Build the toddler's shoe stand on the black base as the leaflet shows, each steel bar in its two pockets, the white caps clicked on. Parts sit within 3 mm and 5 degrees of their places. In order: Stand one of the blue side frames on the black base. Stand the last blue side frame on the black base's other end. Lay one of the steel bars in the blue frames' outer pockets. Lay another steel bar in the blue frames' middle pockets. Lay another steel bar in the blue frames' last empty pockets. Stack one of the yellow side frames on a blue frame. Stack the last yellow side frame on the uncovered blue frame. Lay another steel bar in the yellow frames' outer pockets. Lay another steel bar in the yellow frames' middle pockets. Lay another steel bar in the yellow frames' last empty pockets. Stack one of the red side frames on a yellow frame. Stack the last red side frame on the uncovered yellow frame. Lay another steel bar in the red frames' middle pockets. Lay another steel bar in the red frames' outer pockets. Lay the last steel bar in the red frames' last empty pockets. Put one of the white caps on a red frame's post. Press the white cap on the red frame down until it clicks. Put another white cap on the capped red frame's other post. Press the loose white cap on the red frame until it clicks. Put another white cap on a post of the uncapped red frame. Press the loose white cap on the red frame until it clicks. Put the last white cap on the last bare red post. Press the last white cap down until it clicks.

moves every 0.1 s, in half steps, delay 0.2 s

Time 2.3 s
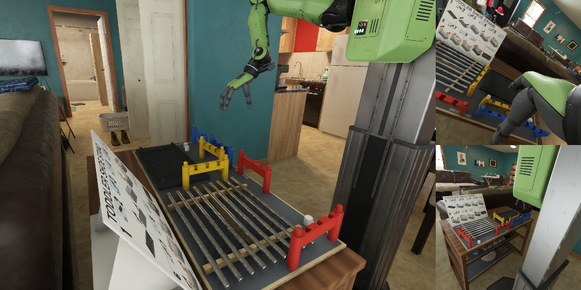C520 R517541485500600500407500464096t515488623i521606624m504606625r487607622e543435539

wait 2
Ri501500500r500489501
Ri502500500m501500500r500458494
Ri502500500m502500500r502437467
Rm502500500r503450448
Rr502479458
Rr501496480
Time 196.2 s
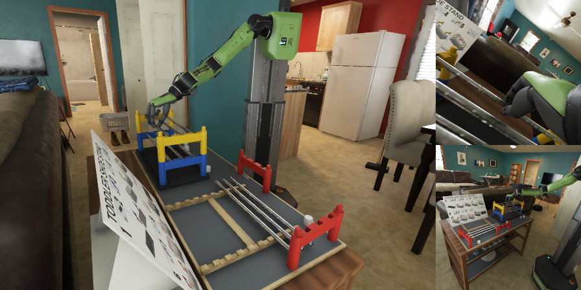C520 R435560476479597488417476450006t515537625i521558627m504558626r490540566e488505564

Rt499501500i500497500m500499500
Rt500499500i500501500m500501500
Rt500500499i499503500m500502500
Rt500498499i499504499m500504499
Rt500497500i499505500m499504500
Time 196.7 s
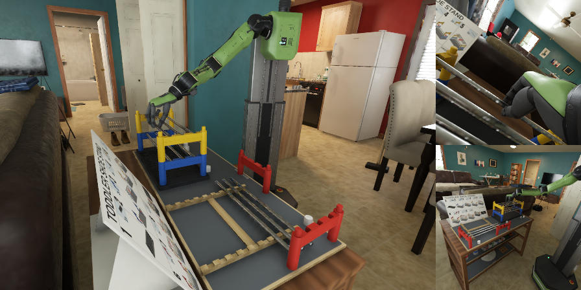C520 R435560476479597488417476451010t515534626i521559627m504559626r490540566e488505564

Rt500490500i501509499m500510500
Rt500492499i502506499m502506500
Rt500495499i503503499m502503499
Rt500499499m502499499
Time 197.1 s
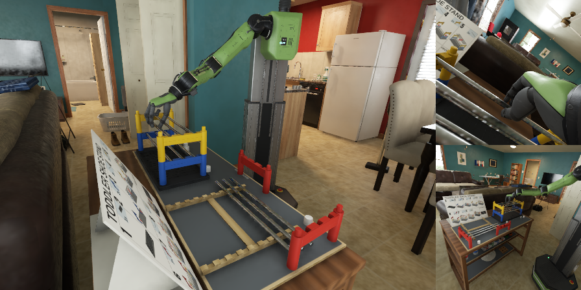C520 R435560476479597488417476450019t515530625i520565627m503565626r490540566e488505564

hold
Rt500501500
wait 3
R500488500
R500476500499500503500
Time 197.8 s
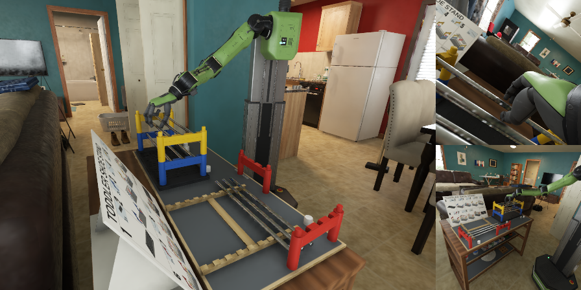C520 R435560476479597488417476450026t515526624i523568626m506567625r490540566e488505564

R503460501496500506500
R503454503496500506500
R503456501496500506500
R502468499498500505500
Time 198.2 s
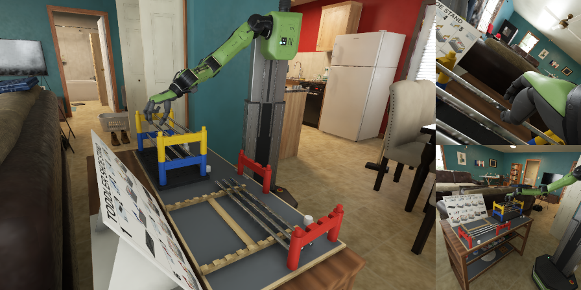C520 R435554476476596486417473451026t515526624i523568626m506567625r490540566e485504567

R500484500
R500494500
hold
hold
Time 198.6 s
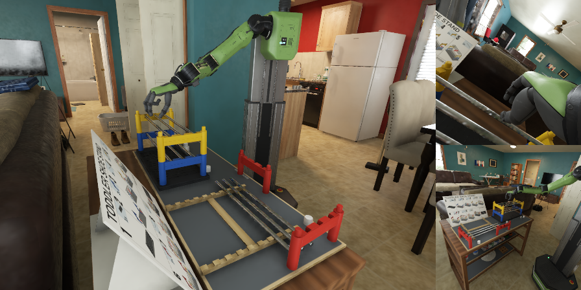C520 R435548476474595485418470452026t515526624i523568626m506567625r490540566e484503568

B501500501
B508500509
B522500525
R504502492 B539501544
B551503558
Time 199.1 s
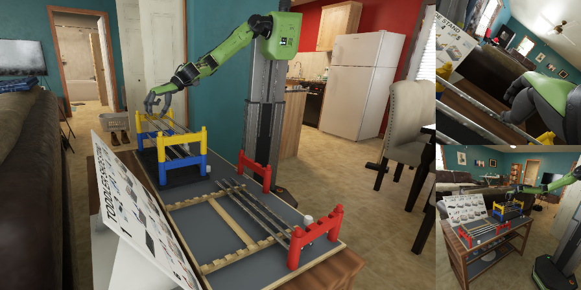C520 R437548473474595484419470450026t515526624i523568626m506567625r490540566e486503562

R509504484 B559504567
B561504568
B557503562
B547502552
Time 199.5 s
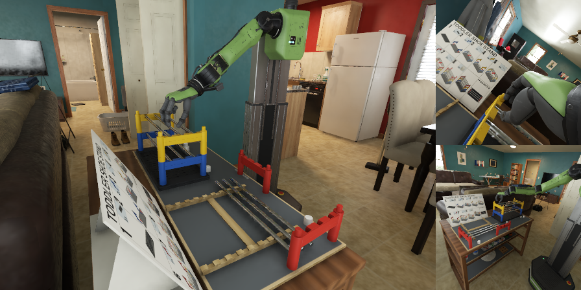C520 R470549428478595481428470437026t515527624i523568626m506567625r490540566e504503523

B535501539
B519501522
R494498507
R493498509
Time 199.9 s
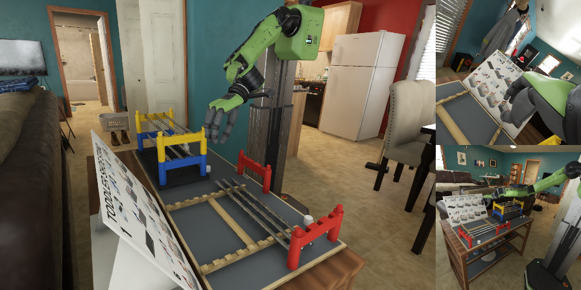C520 R502549396480595478438470428026t515527624i523568626m506567625r490540566e519503499

hold
hold
hold
R503502497
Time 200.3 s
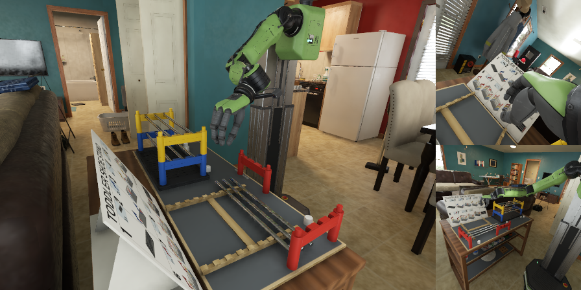C520 R502548398480595477438470428026t515527624i523568626m506567625r490540566e519503500

hold
hold
hold
hold
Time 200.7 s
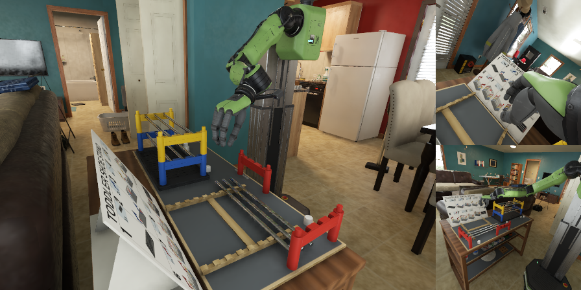C520 R502549397480595477438470428026t515527624i523568626m506567625r490540566e519503500

R509510514502504499500t500498500i501501500m500502500
R519520534503506497500
R529532555506510493500m500501500
R536538570508514493500
